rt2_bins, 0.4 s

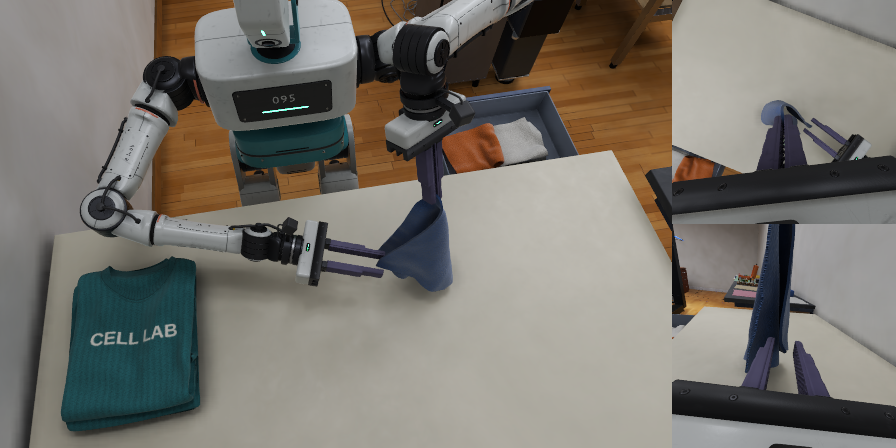R 476 147 946, 28 95 -14, 96 -28 0, 30. L 451 232 1169, 35 13 -93, 50 -86 7, 3. Base. Camera 842 17 1871, -46 5 -89, 15 99 -2

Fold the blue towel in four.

0 132 141 127 132 127 129 195 128 128 128 128 128 128 255 128 128 128
